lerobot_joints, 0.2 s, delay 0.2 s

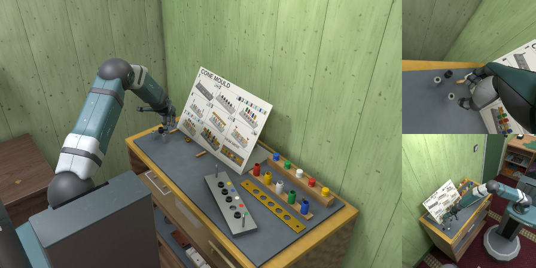R joints 54 54 84 5 0, 472 -533 949, 0 0 -100, 59 -81 0, 34, tips 15 22 124, 24 71 125, 7 71 125. Torso joints 740. Base. Camera -685 149 1918, 64 -47 -60, -60 -80 -1
{"j1.pos": 53.6, "j2.pos": 53.5, "j3.pos": 84.5, "j4.pos": 5.0, "j5.pos": 0.1, "grip.pos": 35, "thumb_x.pos": 14.9, "thumb_y.pos": 22.2, "thumb_z.pos": 124.3, "index_x.pos": 24.2, "index_y.pos": 71.3, "index_z.pos": 125.0, "middle_x.pos": 6.8, "middle_y.pos": 71.0, "middle_z.pos": 124.9, "t1.pos": 740.5, "forward.pos": 0.0, "left.pos": 0.0, "turn_left.pos": 0.0}

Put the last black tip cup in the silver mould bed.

{"j1.pos": 49.2, "j2.pos": 64.1, "j3.pos": 68.0, "j4.pos": 10.9, "j5.pos": -0.2, "grip.pos": 35, "thumb_x.pos": 15.1, "thumb_y.pos": 21.8, "thumb_z.pos": 124.3, "index_x.pos": 24.2, "index_y.pos": 71.4, "index_z.pos": 125.0, "middle_x.pos": 6.3, "middle_y.pos": 71.5, "middle_z.pos": 124.9, "t1.pos": 740.5, "forward.pos": 0.1, "left.pos": 0.0, "turn_left.pos": 0.0}
